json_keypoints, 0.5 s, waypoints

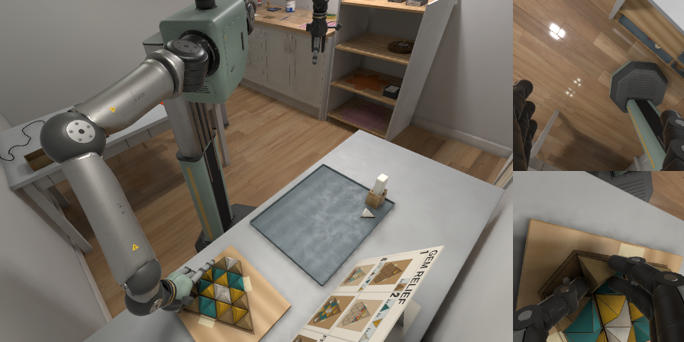R 143 -613 891, 3 45 -89, 20 87 45, 19, tips 0 -20 145, 23 18 147, 0 17 147, -23 89 140. L 367 422 1194, 0 0 -100, 0 -100 0, 126, tips 0 76 145, 23 -74 147, 0 -74 147, -23 -74 147. Base. Camera 465 -870 1653, -24 69 -68, 96 26 -7
{"right": {"points": [139.5, -667.3, 997.5, 138.9, -630.0, 881.8, 146.7, -595.9, 899.4], "thumb": [0.0, -19.5, 144.6], "index": [23.0, 18.2, 147.0], "middle": [0.0, 17.4, 147.0], "ring": [-23.0, 88.6, 139.8]}, "left": {"points": [366.8, 422.0, 1314.3, 366.7, 348.9, 1194.4, 366.6, 495.0, 1194.3], "thumb": [0.0, 75.7, 144.9], "index": [23.0, -74.0, 146.6], "middle": [0.0, -74.0, 146.6], "ring": [-23.0, -74.0, 146.6]}, "base": [0.0, 0.0, 0.000]}

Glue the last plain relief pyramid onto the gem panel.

{"right": {"points": [139.5, -666.7, 998.0, 138.4, -631.9, 881.0, 147.2, -592.8, 901.2], "thumb": [0.0, -22.7, 144.5], "index": [23.0, 19.7, 146.9], "middle": [0.0, 18.4, 147.0]}, "left": {"points": [366.7, 422.1, 1314.4, 366.6, 348.8, 1194.6, 366.5, 494.9, 1194.3]}, "base": [0.0, 0.1, 0.000]}
